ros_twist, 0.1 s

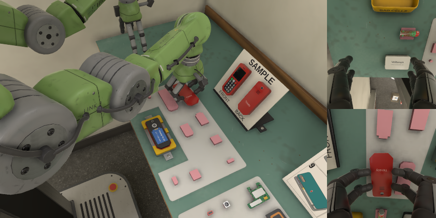R 512 103 22, 0 1 -100, -99 -11 -1, 40, tips 18 -28 131, 18 28 130, -18 28 131, -18 -27 131. L 419 365 105, 0 0 -100, 0 -100 0, 126, tips 18 74 147, 18 -74 147, -18 -74 147, -18 74 147. Base. Camera 234 -349 605, 24 57 -79, 91 -41 -1

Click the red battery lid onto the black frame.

right_twist: {linear: {x: -0.138, y: -0.096, z: 0.030}, angular: {x: -0.05, y: 0.01, z: -0.13}}
right_gripper: {position: 0.025}
right_thumb: {thumb_x: 0.000, thumb_y: 0.000, thumb_z: 0.000}
right_index: {index_x: 0.000, index_y: -0.011, index_z: -0.004}
right_middle: {middle_x: 0.000, middle_y: -0.010, middle_z: -0.005}
right_ring: {ring_x: 0.000, ring_y: 0.010, ring_z: -0.008}
left_twist: {linear: {x: 0.000, y: 0.000, z: 0.000}, angular: {x: 0.00, y: 0.00, z: 0.00}}
left_gripper: {position: 0.126}
left_thumb: {thumb_x: 0.000, thumb_y: 0.000, thumb_z: 0.000}
left_index: {index_x: 0.000, index_y: 0.000, index_z: 0.000}
left_middle: {middle_x: 0.000, middle_y: 0.000, middle_z: 0.000}
left_ring: {ring_x: 0.000, ring_y: 0.000, ring_z: 0.000}
cmd_vel: {linear: {x: 0.000, y: 0.000}, angular: {z: 0.00}}
